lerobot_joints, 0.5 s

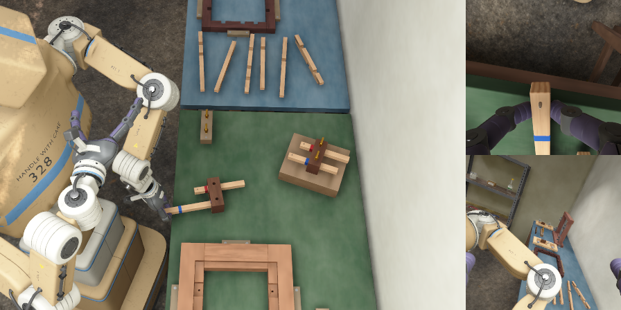R joints 85 18 -19 101 -73 29 163, 293 0 608, -25 96 -10, 90 27 34, 126, tips 0 -74 146, 0 74 147. L joints 88 -10 -120 93 -70 -17 135, 356 70 28, 27 11 -96, -50 86 -5, 10, tips 0 12 144, 0 -15 145. Torso joints 595. Base. Camera 713 -541 1495, -13 50 -85, 95 30 3
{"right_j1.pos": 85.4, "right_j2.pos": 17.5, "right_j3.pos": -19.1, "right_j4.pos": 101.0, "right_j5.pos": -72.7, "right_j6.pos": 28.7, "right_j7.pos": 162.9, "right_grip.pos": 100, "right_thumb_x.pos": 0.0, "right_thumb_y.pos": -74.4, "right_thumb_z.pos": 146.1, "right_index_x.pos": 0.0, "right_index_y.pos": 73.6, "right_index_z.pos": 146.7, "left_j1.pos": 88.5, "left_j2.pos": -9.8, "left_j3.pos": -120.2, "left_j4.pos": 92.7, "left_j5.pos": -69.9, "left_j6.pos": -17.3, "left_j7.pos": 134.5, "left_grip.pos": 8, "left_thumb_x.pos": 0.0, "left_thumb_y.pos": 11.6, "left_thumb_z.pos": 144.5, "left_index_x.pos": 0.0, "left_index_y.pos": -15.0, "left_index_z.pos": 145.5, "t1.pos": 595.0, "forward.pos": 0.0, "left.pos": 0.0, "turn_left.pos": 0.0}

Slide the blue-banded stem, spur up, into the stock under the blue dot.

{"right_j1.pos": 85.4, "right_j2.pos": 17.5, "right_j3.pos": -19.1, "right_j4.pos": 101.0, "right_j5.pos": -72.7, "right_j6.pos": 28.7, "right_j7.pos": 162.9, "right_grip.pos": 100, "right_thumb_x.pos": 0.0, "right_thumb_y.pos": -74.4, "right_thumb_z.pos": 146.1, "right_index_x.pos": 0.0, "right_index_y.pos": 73.6, "right_index_z.pos": 146.8, "left_j1.pos": 88.9, "left_j2.pos": -7.5, "left_j3.pos": -120.7, "left_j4.pos": 90.5, "left_j5.pos": -68.0, "left_j6.pos": -16.6, "left_j7.pos": 129.8, "left_grip.pos": 0, "left_thumb_x.pos": 0.0, "left_thumb_y.pos": -14.4, "left_thumb_z.pos": 129.5, "left_index_x.pos": 0.0, "left_index_y.pos": 28.0, "left_index_z.pos": 115.5, "t1.pos": 595.0, "forward.pos": -0.1, "left.pos": -0.1, "turn_left.pos": 0.0}
